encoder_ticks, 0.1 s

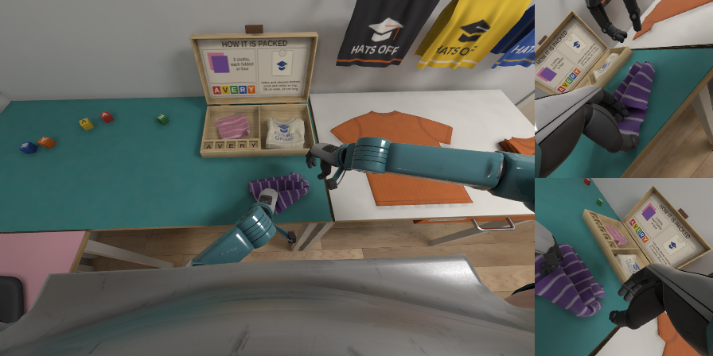R joints 58 52 -88 115 27 -51 56, 431 -170 883, 0 0 -100, 91 42 0, 31, tips 15 24 124, 21 70 125, 4 70 125. L joints 5 5 -53 101 -25 -68 47, 341 -20 796, 5 -1 -100, -98 19 -5, 37, tips 14 -20 124, 21 -72 125, 4 -72 126. Torso joints 382. Base. Head -3 61. Camera 110 -3 1420, 49 -2 -87, -4 -100 0
2711,2645,1046,3358,2359,1473,2687,31,15,24,124,21,70,125,4,70,125,2100,2102,1439,3195,1764,1274,2577,37,14,-20,124,21,-72,125,4,-72,126,382,0,0,2048,2019,2740

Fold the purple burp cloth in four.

2712,2645,1046,3358,2360,1473,2687,31,15,23,124,21,70,125,4,70,125,2093,2107,1436,3194,1752,1283,2586,14,16,-38,120,21,-61,122,4,-66,124,381,0,0,2048,2019,2740
